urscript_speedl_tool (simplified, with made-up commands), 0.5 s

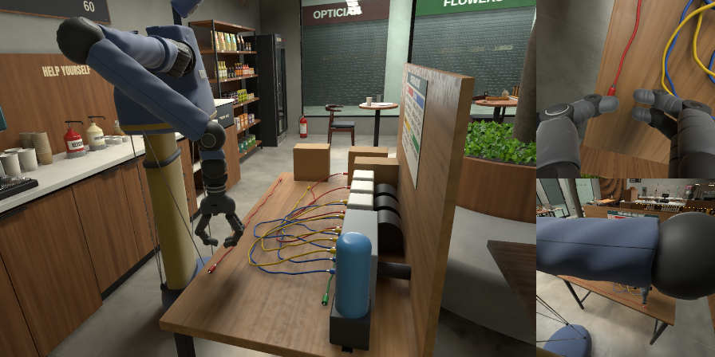R -182 552 928, -1 100 -7, 100 0 -4, 19, tips 0 -21 159, 15 20 160, -15 20 160. Base. Camera 637, -2 34 94, 100 5 0

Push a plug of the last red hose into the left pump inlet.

speedl(in_tool([-0.023, -0.052, 0.069, 0.03, 0.00, 0.21]), a=5)
rq_move(223)
set_thumb([0.000, 0.000, 0.000])
set_index([0.000, 0.000, 0.000])
set_middle([0.000, 0.000, 0.000])
set_base([0.000, 0.000, 0.000])
